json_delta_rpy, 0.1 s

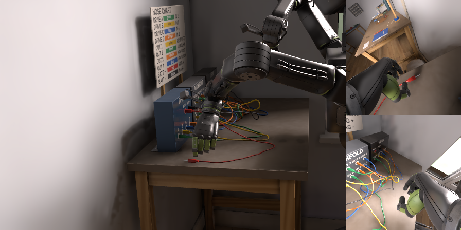R 334 -115 220, 24 0 -97, 1 -100 0, 9, tips 18 30 106, 18 64 108, 7 43 74, -10 40 66, -22 39 59. L 491 266 26, 18 0 -98, 4 -100 0, 13, tips 18 -27 107, 18 -67 108, 6 -44 74, -10 -40 66, -22 -39 60. Base. Camera 137 1486 504, 32 -91 -26, -95 -31 -7

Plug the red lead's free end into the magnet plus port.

{"left": {"position": {"x": 3.3, "y": -0.1, "z": -7.4}, "rotation": {"roll": 0.1, "pitch": 0.1, "yaw": -0.4}, "grip": 0.13}}
